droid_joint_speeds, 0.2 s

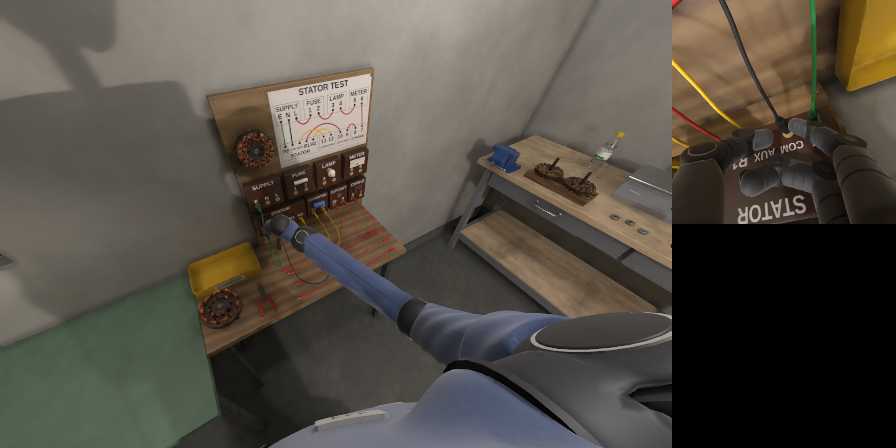R joints 25 14 -36 93 -6 -68 -29, 925 -34 135, 69 5 -73, 17 96 23, 0, tips 0 -24 169, 15 15 178, -15 -25 120. Torso joints 933. Base. Head -20 45. Camera 133 -32 931, 66 -23 -72, -34 -94 0

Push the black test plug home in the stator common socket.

[0.04, 0.16, -0.32, 0.08, 0.38, 0.02, 0.06, 1.00, 0.000, 0.000, 0.000, 0.000, 0.000, 0.000, 0.000, 0.000, 0.000, 0.000, 0.000, 0.000, 0.00, 0.00, 0.00]
